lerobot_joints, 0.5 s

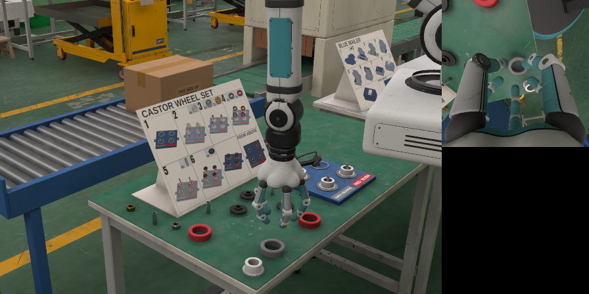R joints -6 48 135 5 -3 -89, 367 31 91, 0 -1 -100, 0 100 -1, 50, tips 0 -33 147, 31 -10 146, 19 27 147, -19 26 147, -31 -10 146. Torso joints 876. Base. Camera 20 1066 722, 40 -83 -39, -90 -44 1
{"j1.pos": -5.8, "j2.pos": 48.2, "j3.pos": 134.7, "j4.pos": 4.9, "j5.pos": -2.8, "j6.pos": -89.0, "grip.pos": 31, "thumb_x.pos": 0.0, "thumb_y.pos": -32.8, "thumb_z.pos": 146.7, "index_x.pos": 31.3, "index_y.pos": -10.1, "index_z.pos": 146.4, "middle_x.pos": 19.4, "middle_y.pos": 26.9, "middle_z.pos": 147.0, "ring_x.pos": -19.2, "ring_y.pos": 26.5, "ring_z.pos": 146.8, "little_x.pos": -31.0, "little_y.pos": -10.2, "little_z.pos": 146.0, "t1.pos": 876.1, "forward.pos": 0.0, "left.pos": 0.0, "turn_left.pos": 0.0}

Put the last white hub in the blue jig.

{"j1.pos": -22.4, "j2.pos": 52.7, "j3.pos": 126.7, "j4.pos": 5.2, "j5.pos": 0.6, "j6.pos": -72.7, "grip.pos": 31, "thumb_x.pos": 0.0, "thumb_y.pos": -32.9, "thumb_z.pos": 146.7, "index_x.pos": 31.4, "index_y.pos": -10.0, "index_z.pos": 146.3, "middle_x.pos": 19.4, "middle_y.pos": 27.0, "middle_z.pos": 147.0, "ring_x.pos": -19.4, "ring_y.pos": 25.8, "ring_z.pos": 146.7, "little_x.pos": -30.9, "little_y.pos": -10.1, "little_z.pos": 146.1, "t1.pos": 876.1, "forward.pos": 0.0, "left.pos": 0.0, "turn_left.pos": 0.0}
